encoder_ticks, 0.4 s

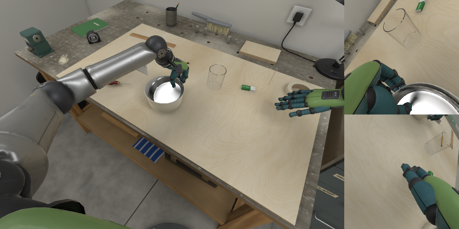R joints 66 36 -59 60 90 -75 -74, 664 -252 933, 15 -13 -98, 7 99 -12, 28, tips 55 104 74, 27 143 97, 5 151 105, -17 145 98, -40 122 85. L joints 55 42 -55 83 59 -63 3, 648 246 920, -3 8 -100, -88 47 6, 18, tips 14 -28 125, 21 -62 125, 4 -61 125, -13 -60 122, -28 -63 109. Camera 118 31 1444, 55 25 -79, 41 -91 0
2795,2453,1377,2729,3075,1194,1206,28,55,104,74,27,143,97,5,151,105,-17,145,98,-40,122,85,2677,2529,1423,2989,2724,1334,2078,18,14,-28,125,21,-62,125,4,-61,125,-13,-60,122,-28,-63,109

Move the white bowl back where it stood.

2795,2453,1377,2729,3075,1194,1206,28,55,104,74,27,143,97,4,154,101,-17,145,98,-40,123,85,2684,2531,1430,2998,2726,1326,2083,4,15,-37,124,21,-55,125,4,-57,125,-13,-52,122,-28,-53,109
